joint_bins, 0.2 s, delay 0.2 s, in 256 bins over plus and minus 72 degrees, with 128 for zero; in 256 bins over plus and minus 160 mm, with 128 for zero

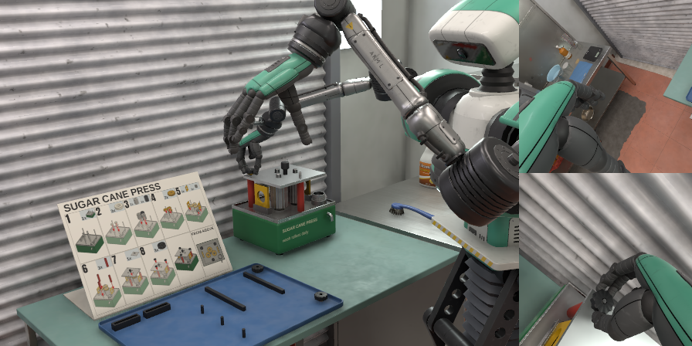R joints 18 100 -37 76 78 -45 45, 386 -721 230, 0 1 -100, 62 -79 -1, 24, tips 14 28 124, 24 66 125, 6 67 125, -10 40 59, -21 40 53. L joints 89 41 -44 95 62 -109 38, 504 207 526, 0 0 -100, -100 0 0, 96, tips 15 12 123, 21 -106 124, 4 -106 125, -13 -107 122, -28 -104 102. Torso joints 446. Base. Camera 688 1153 739, -17 -95 -26, -98 18 -4

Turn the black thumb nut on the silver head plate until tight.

156 103 125 112 97 93 149 24 129 127 128 128 128 128 128 128 128 128 129 127 128 129 127 128 128 128 128 128 128 128 255 128 128 128 128 128 128 128 128 128 128 128 128 128 128 128 129 128 128 128
